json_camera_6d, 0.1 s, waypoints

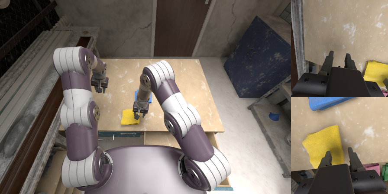R -43 122 864, -14 56 81, 99 16 6, 50. L -301 -45 835, -26 50 82, 96 14 22, 35. Base. Head 0 55. Camera 1650, 0 -57 -82
{"right": {"position": [-0.043, 0.122, 0.864], "rotation": [0.093, -0.811, 0.578, 0.986, 0.156, 0.060], "gripper": 0.050}, "left": {"position": [-0.301, -0.045, 0.835], "rotation": [0.008, -0.854, 0.521, 0.965, 0.143, 0.221], "gripper": 0.035}, "base": [0.000, 0.000, 0.000], "head": [-0.001, 0.961]}

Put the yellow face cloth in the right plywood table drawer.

{"right": {"position": [-0.045, 0.128, 0.874], "rotation": [0.091, -0.812, 0.576, 0.988, 0.145, 0.048], "gripper": 0.050}, "left": {"position": [-0.301, -0.045, 0.835], "rotation": [-0.001, -0.855, 0.519, 0.964, 0.137, 0.228], "gripper": 0.035}, "base": [0.001, 0.001, 0.000], "head": [-0.003, 0.961]}
